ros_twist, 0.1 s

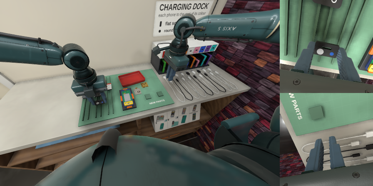R 425 -258 108, 1 0 -100, 100 1 1, 12. L 406 91 57, 0 -1 -100, 2 -100 1, 41. Base. Head -15 47. Camera 105 -20 395, 65 -18 -74, -26 -97 0

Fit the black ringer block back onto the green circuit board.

right_twist: {linear: {x: 0.000, y: 0.000, z: 0.000}, angular: {x: 0.00, y: 0.00, z: 0.00}}
right_gripper: {position: 0.012}
left_twist: {linear: {x: 0.078, y: -0.206, z: 0.014}, angular: {x: -0.01, y: -0.02, z: -0.09}}
left_gripper: {position: 0.031}
cmd_vel: {linear: {x: 0.000, y: 0.000}, angular: {z: 0.00}}
head: {pan: 0.00, tilt: 0.00}
